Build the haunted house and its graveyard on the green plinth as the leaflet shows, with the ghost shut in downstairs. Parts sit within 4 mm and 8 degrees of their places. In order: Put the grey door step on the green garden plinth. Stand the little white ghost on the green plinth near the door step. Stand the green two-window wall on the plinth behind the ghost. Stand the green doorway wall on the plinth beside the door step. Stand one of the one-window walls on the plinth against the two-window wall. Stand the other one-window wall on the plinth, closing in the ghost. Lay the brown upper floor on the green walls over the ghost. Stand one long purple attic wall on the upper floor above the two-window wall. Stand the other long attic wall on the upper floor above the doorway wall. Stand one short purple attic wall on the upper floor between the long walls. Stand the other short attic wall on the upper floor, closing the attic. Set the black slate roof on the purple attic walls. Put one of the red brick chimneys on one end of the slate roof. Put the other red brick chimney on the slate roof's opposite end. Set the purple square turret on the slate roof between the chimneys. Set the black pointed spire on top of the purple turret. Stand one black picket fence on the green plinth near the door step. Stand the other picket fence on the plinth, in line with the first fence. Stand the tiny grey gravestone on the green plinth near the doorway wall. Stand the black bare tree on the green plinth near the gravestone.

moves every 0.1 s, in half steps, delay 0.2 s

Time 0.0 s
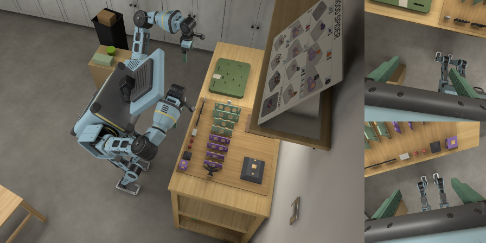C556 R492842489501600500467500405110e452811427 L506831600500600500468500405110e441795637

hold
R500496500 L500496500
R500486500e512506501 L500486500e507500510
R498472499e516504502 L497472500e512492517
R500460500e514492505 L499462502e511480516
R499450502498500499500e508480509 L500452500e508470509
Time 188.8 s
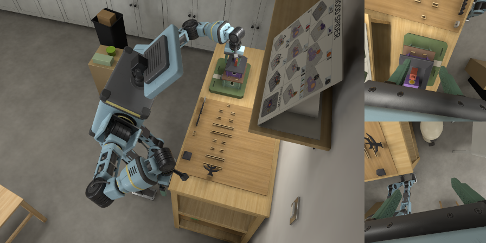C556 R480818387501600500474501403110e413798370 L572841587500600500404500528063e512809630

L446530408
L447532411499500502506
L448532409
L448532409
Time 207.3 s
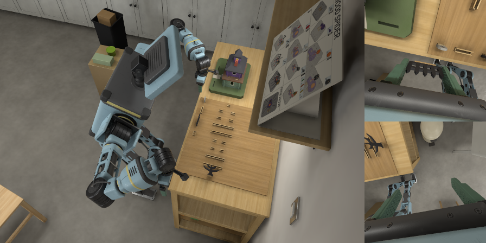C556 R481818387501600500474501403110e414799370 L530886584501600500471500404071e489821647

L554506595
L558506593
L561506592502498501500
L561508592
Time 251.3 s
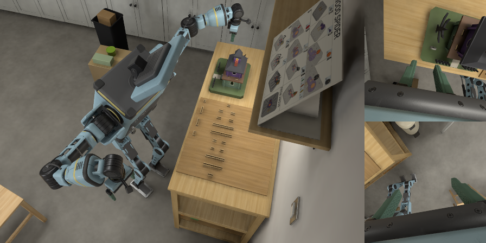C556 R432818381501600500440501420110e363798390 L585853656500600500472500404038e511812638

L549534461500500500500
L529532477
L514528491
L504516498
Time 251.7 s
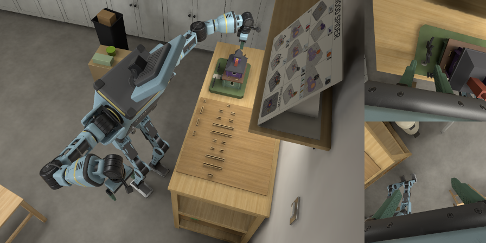C556 R432818381501600500440501420110e363798390 L599860646500600500472500404038e523814630

hold
hold
L500500500
L500502500
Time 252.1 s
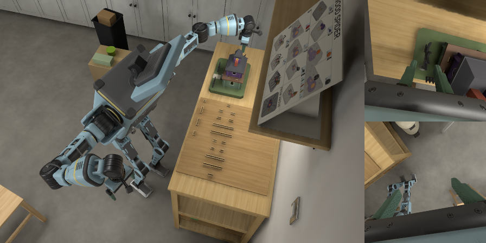C556 R432818381501600500440501420110e363798390 L601864644500600501472500404038e525815629

L500512500
L500524500
L500536500
L498544499499500502500
L497546500
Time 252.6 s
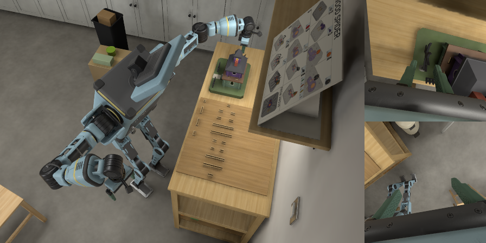C556 R432818381501600500440501420110e363798390 L601867644500600501472501404038e525815629

L500544500
L500538500
L500528500
L499514502
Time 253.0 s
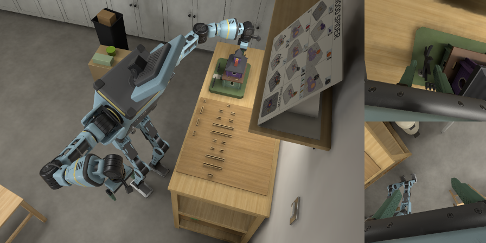C556 R432818381501600500440501420110e363798390 L600876644499600500472500404038e525816629

L500504500
hold
L500500500500500500474
hold
hold
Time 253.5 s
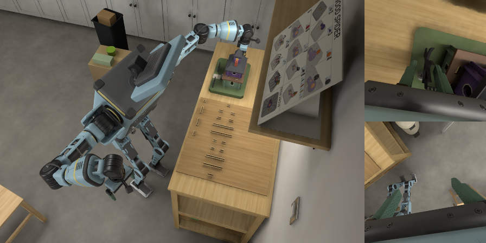C556 R432818381501600500440501420110e363798390 L600880644499600500472500404038e525816629

hold
hold
hold
hold
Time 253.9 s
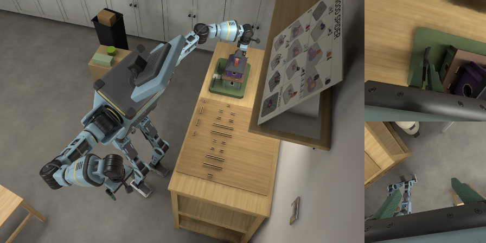C556 R432818381501600500440501420110e363798390 L600880645499600500472500404012e525816629

hold
L500500500500500500522
hold
hold
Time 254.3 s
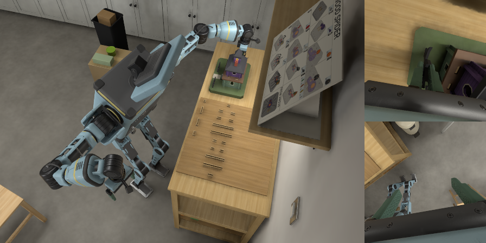C556 R432818381501600500440501420110e363798390 L600880644499600500472500404012e525816629

hold
L500496500
L501486498
L501472498
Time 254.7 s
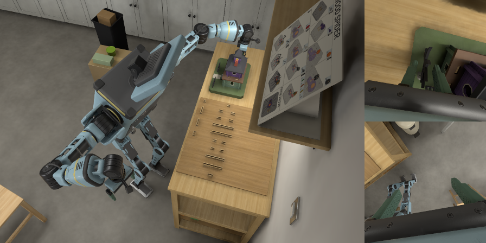C556 R432818381501600500440501420110e363798390 L600880644499600500472500404034e525816629

L500456500
L499442502
L499432502
L495430504
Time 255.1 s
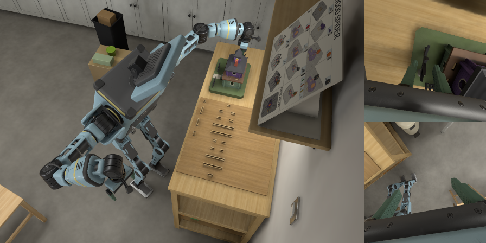C556 R432818381501600500440501420110e363798390 L600874644499600500472500404034e525816629

L481438516
L463446530e472496521
L442454544e453496533
L427460555e439494539
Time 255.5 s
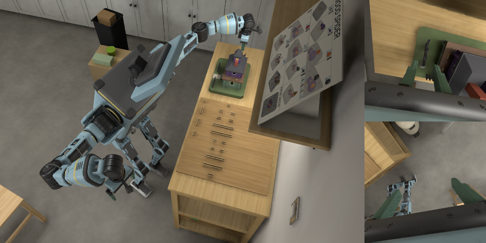C556 R432818381501600500440501420110e363798390 L599860646499600500472500404034e524814630

L419466562e431492539
L420472560e433494533
L428478554e441490526
L438482546e446482519
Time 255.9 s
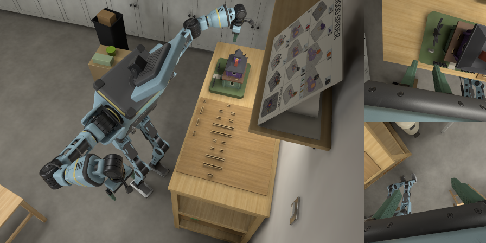C556 R432818381501600500440501420110e363798390 L584851657499600500472500404034e511813638

L455486534e463482513
L472490521
L488496509
hold
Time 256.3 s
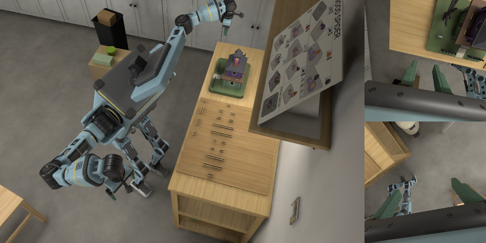C556 R432818381501600500440501420110e363798390 L570846667500600500472500404034e499810643

hold
hold
hold
hold
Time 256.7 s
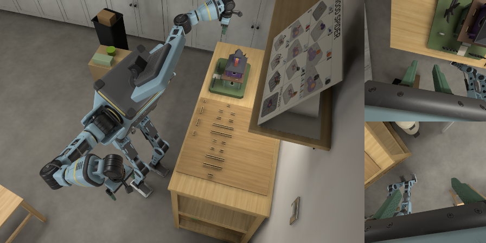C556 R432818381501600500440501420110e363798389 L569846668499600500472500404034e498809643

hold
hold
hold
hold
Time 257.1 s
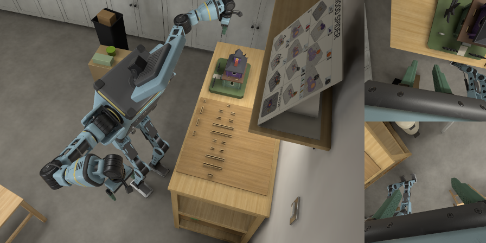C556 R432818381501600500440501420110e363798389 L569846668499600500472500404034e498809643

hold
hold
hold
hold
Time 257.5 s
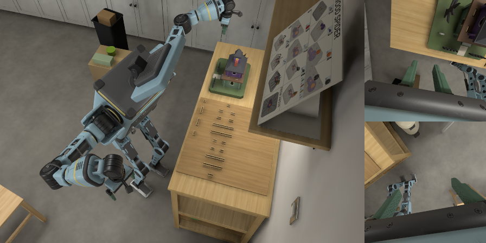C556 R432818381501600500440501420110e363798389 L569846668499600500472500404034e498809643

done
